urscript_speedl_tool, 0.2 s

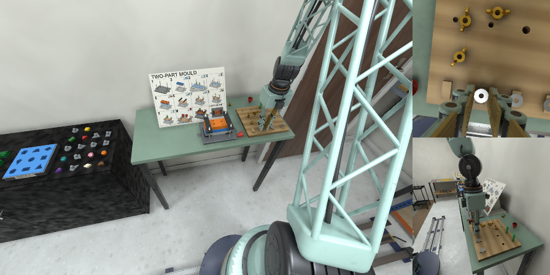R 328 675 656, 0 100 0, 98 0 20, 23. Camera 726, 0 76 64, 100 0 0

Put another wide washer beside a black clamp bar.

speedl(in_tool([0.003, -0.025, -0.132, 0.00, 0.00, 0.00]), a=5)
rq_move(230)
